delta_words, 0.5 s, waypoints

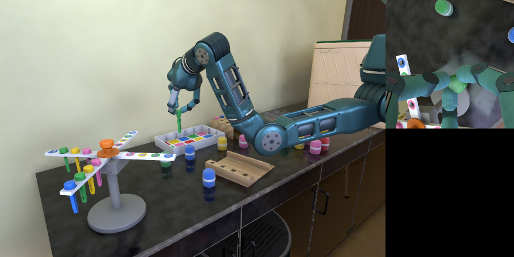R -54 181 744, -27 88 40, 50 48 -72, 13, tips 0 -9 147, 15 9 151, -16 9 151. Base. Camera 475, -1 32 95, 100 4 0

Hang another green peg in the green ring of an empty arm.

R left 58 up 21 near 150 ccw 9 close 13t500501500i486492492m514492493 B500500500
